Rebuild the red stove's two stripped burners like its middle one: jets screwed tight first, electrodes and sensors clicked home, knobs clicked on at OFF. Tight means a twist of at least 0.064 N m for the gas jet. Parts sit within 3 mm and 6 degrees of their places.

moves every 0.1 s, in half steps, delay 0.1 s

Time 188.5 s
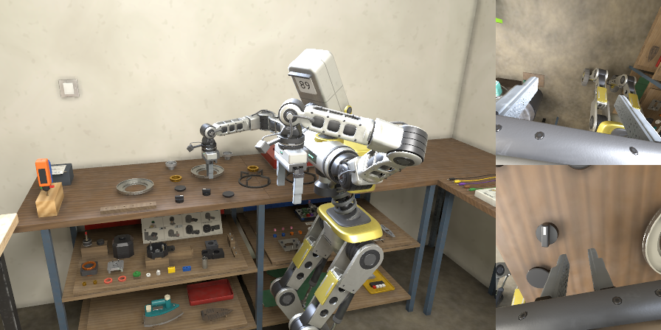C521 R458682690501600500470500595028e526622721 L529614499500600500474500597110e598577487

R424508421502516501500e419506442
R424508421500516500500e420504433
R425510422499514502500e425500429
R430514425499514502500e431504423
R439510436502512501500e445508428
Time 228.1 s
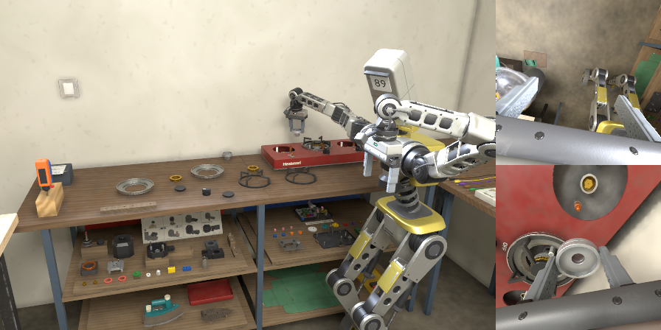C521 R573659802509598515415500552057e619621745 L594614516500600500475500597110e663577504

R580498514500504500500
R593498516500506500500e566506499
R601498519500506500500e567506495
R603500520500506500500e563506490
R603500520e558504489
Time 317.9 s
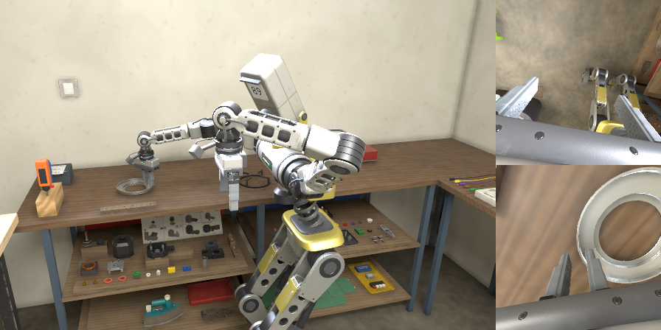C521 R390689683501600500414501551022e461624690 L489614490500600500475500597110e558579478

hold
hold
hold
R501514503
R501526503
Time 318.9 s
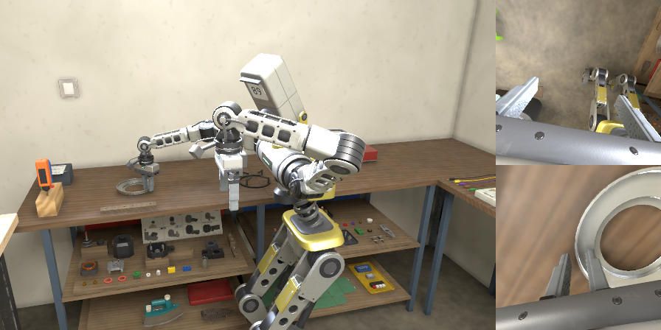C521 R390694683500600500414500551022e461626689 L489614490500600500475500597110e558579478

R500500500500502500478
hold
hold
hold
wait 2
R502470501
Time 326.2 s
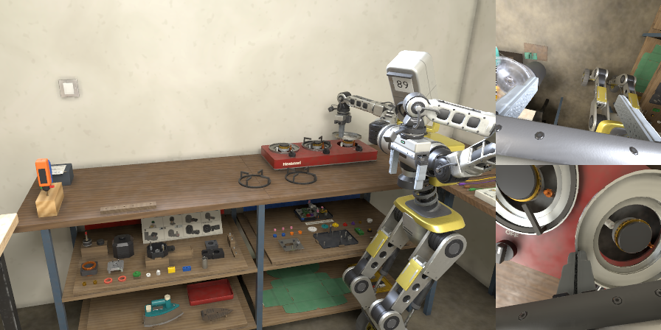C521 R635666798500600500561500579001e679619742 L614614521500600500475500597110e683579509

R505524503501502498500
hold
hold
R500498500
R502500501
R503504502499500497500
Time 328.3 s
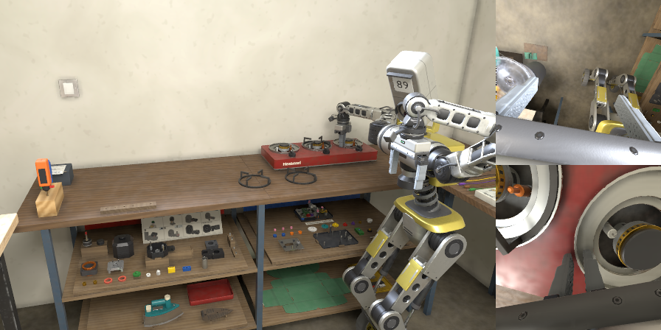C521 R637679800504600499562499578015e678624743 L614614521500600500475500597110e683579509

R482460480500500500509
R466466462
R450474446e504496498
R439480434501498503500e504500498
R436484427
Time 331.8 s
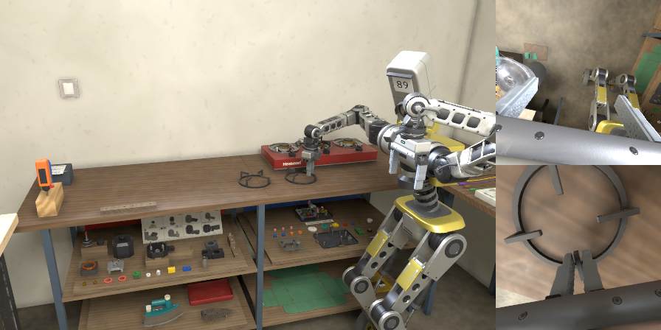C521 R580690719500600500558500582006e644622750 L614614521500600500475500597110e683579509

hold
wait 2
R501474503
R498444506
R494416515
R493400524e504508501
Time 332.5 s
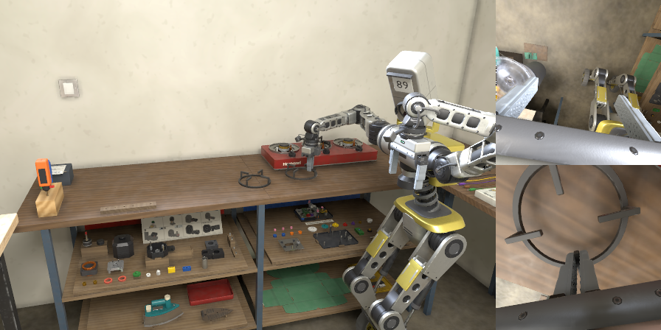C521 R580682720501600500557500582007e645622750 L614614522500600500475500597110e683579509

R492402529
R493418532
R490446542502498501500
R486470556502496501500
R480486578
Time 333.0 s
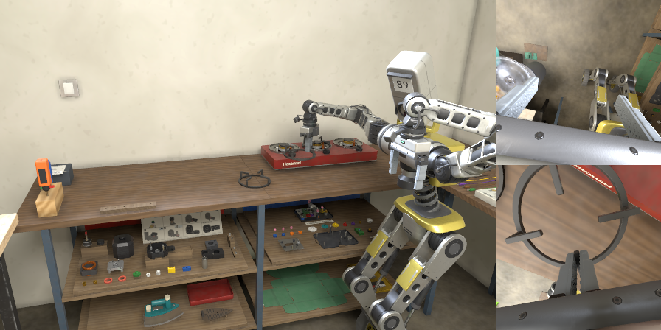C521 R578662730500600500557500582007e645623750 L614614521500600500475500597110e683579509

R476496595502496501500
R474498604502496501500e489504502
R475498607502496501500e478504500
R474498608502496501500e471500497
R475500607502496501500e463498497
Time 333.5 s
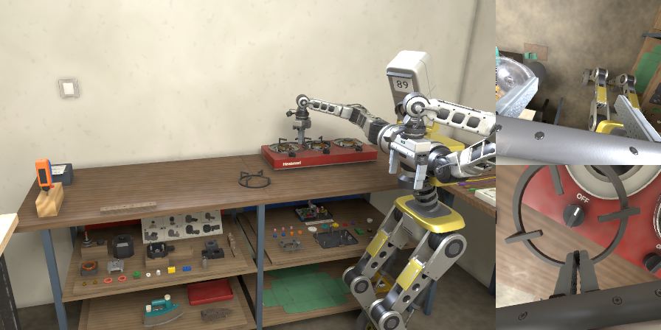C521 R571661757501600499554500584007e642623750 L614614522500600500475500597110e683579509

R474500604502496501500e451498493
R475498599503496502500
R479504583
R484512562502498501500
R488524538502498501500
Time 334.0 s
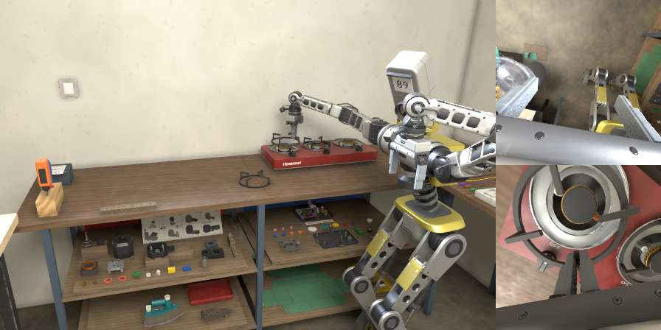C521 R566662782500600499551501586007e629622749 L614614522500600500475500597110e683579509

R495534518
R498522506
hold
R498498499
hold
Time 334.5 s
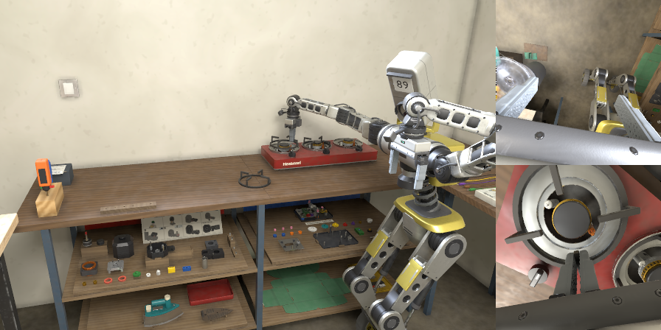C521 R565667785500600499550500586007e625622748 L614614522500600500475500597110e683579509

R500500500502500501500
R501508498503500502500
R502518497
R501524498
R500526500
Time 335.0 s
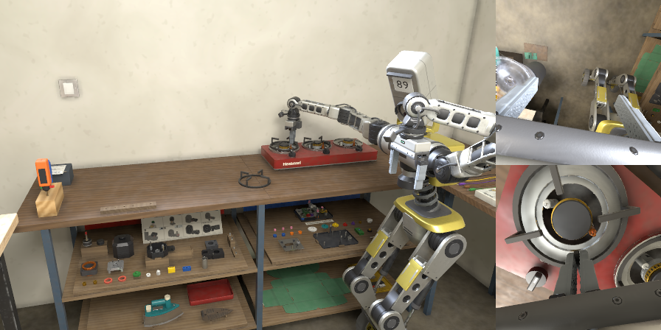C521 R565670785500600501550500586007e627622748 L614614522500600500475500597110e683579509

R500516500502500501500
hold
hold
hold
R500504500500500500513
hold
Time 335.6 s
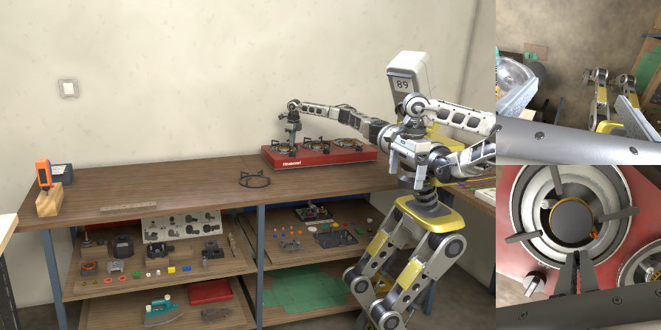C521 R565673785499600501550500586007e627622748 L614615521500600500475500597110e683579509

hold
hold
R498486499502502501500
R498464496500504500500
R492456487500510500504
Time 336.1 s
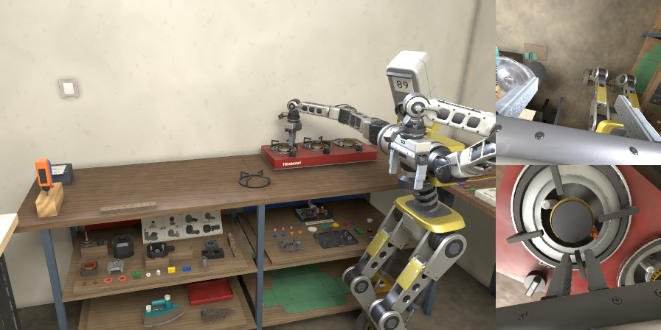C521 R565671785499600501551499586020e627622748 L614614521500600500475500597110e683579509

R481466475500518500500
R472482463500526500500
R465494456500534500500
R462498452500536500500
R462500449498538499500
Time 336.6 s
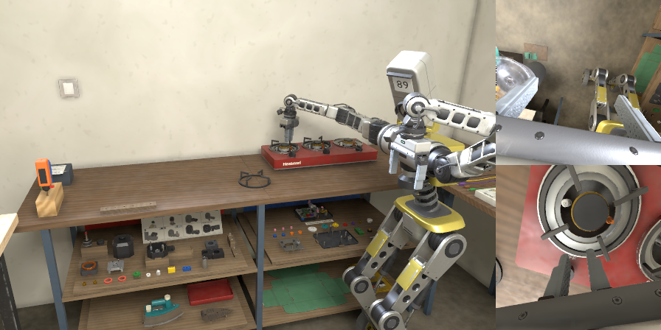C521 R558665776499600501569500572024e624622747 L614614521500600500475500597110e683579509

R462502449498538499500
R460502448500538500500
R462506449500538500500
R464512451500538500500
R461516451500536500500
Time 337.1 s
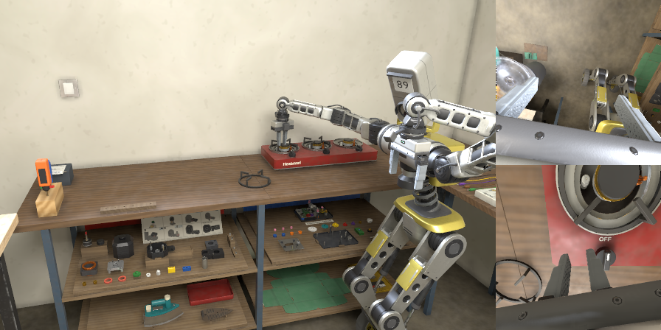C521 R547666762500600501590499543024e617623745 L614614521500600500475500597110e683579509

R461520451500536500500
R462522452500538500500
R464522451500538500500
R464524451499538502500
R462524452499536502500e470500484
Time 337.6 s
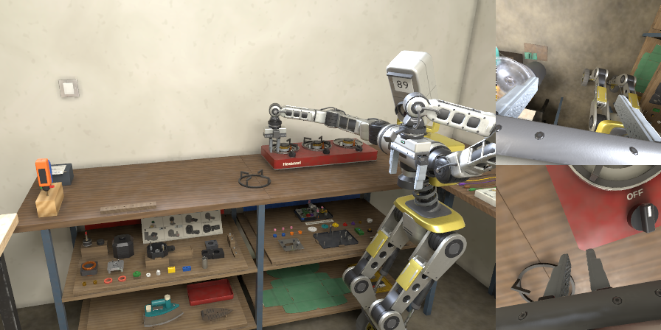C521 R537672749501600501600499509024e609625741 L614614521500600500475500597110e683579509

R462522452500536500500
R462520449500538500500
R464522451500538500500
R462522452499536502500
R462524452500536500500
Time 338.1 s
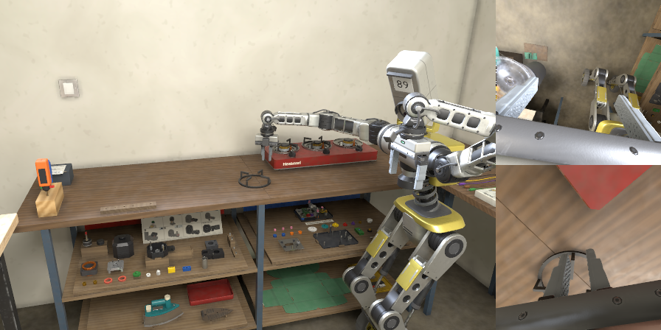C521 R527678735500600501597500475024e600626735 L614614521500600500475500597110e683579509

R464524453500534500500
R470520460500530500500
R479514471500522500500
R487510484500514500500
R493506493
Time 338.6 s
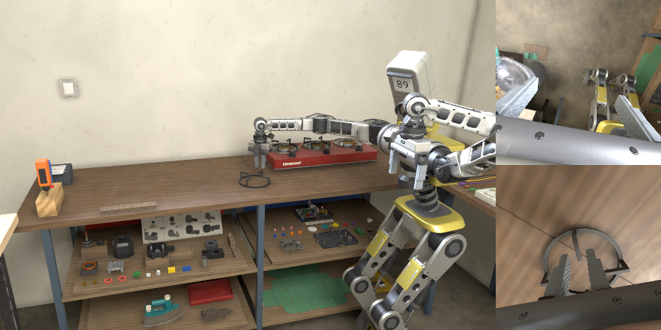C521 R519683725501600500587499450024e591628727 L614614521500600500475500597110e683579509

hold
hold
hold
R500516500
R500530500501500503500
R498532499
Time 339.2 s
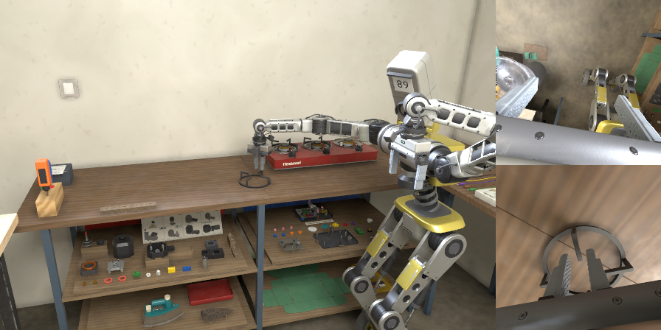C521 R518686725500600500586500449024e590629726 L614614521500600500475500597110e683579509

R500524500
R501514498
hold
hold
R500500500500500500476
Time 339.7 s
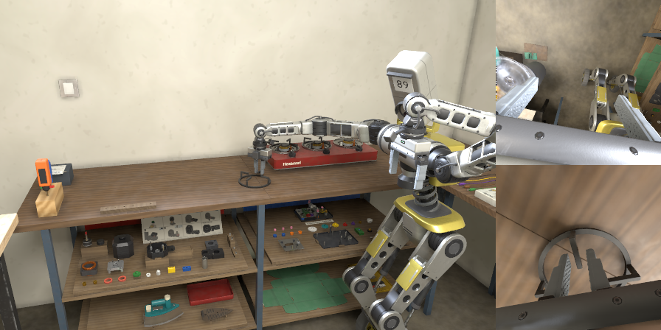C521 R518690724500600501586501449024e590631726 L614614521500600500475500597110e683579509

hold
hold
hold
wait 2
R505476503500502500500
R515452510500504500500
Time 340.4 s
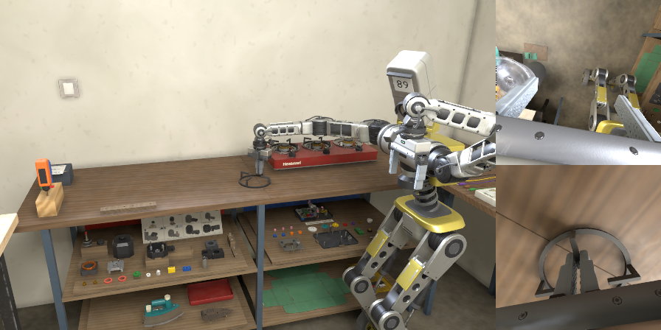C521 R518690724500600501586500449007e590631726 L614614521500600500475500597110e683579509

R533436523499512502500
R554432535498518499500
R565430543498522499500
R571434544499522502500
R576442548499524502500
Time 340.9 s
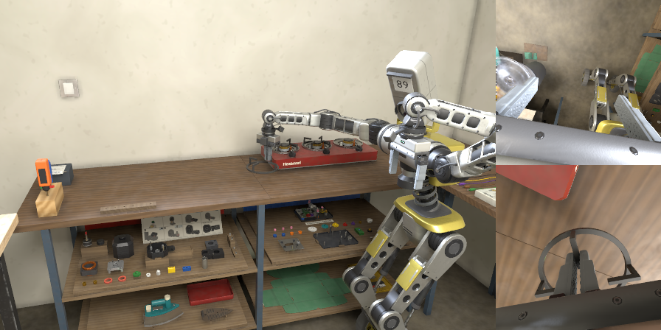C521 R531673733500600501577501437007e601626736 L614614522500600500475500597110e683579509

R581450551498526499500
R583456552498528499500
R585462554500528500500
R586466555499528502500
R588470556500528500500e579496523
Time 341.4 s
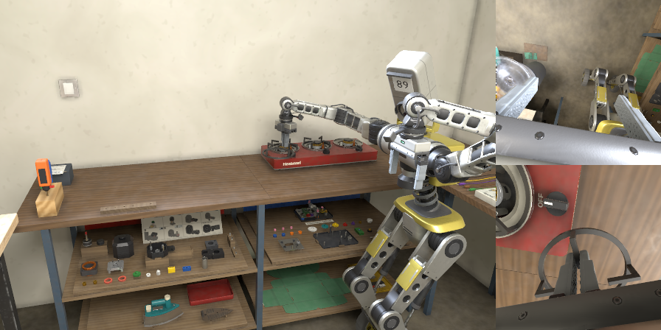C521 R553661747500600501559501419007e622622747 L614614521500600500475500597110e683579509

R589478554500528500500e581502517
R589488554498528499500e582504511
R591496555497528501500
R591498555500530500500e585490500
R591498555500530500500e588466493
